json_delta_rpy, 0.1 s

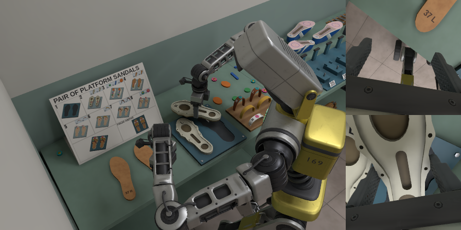R 426 -191 66, 0 0 -100, 12 -99 0, 73. L 400 200 99, 0 0 -100, -5 -100 0, 90. Base. Camera 49 794 1060, 33 -64 -70, -90 -44 -3

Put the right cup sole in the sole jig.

{"right": {"position": {"x": -14.6, "y": 13.3, "z": 1.1}, "rotation": {"roll": 0.1, "pitch": 0.1, "yaw": -6.4}, "grip": 0.61}}
